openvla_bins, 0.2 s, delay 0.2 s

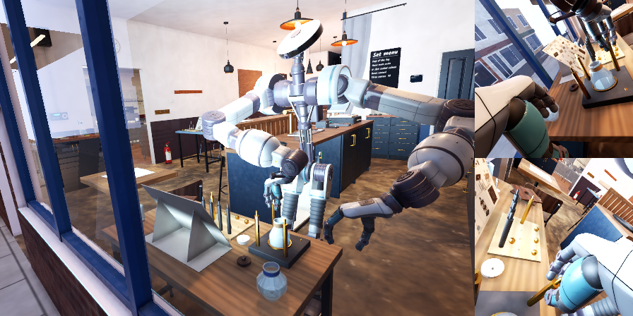R 164 209 1107, 5 97 26, -40 -22 89, 17, tips 21 40 153, 33 77 155, 9 77 155. L 338 260 785, -20 94 27, 96 25 -14, 68, tips 21 -14 153, 34 -102 155, 9 -102 154. Base. Camera 1338, -6 -97 -22

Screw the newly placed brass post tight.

128 128 128 128 128 128 14 128 125 127 128 125 128 128 125 128 128 128 128 128 128 128 146 128 128 128 128 128 128 128 128 128 128 128 128
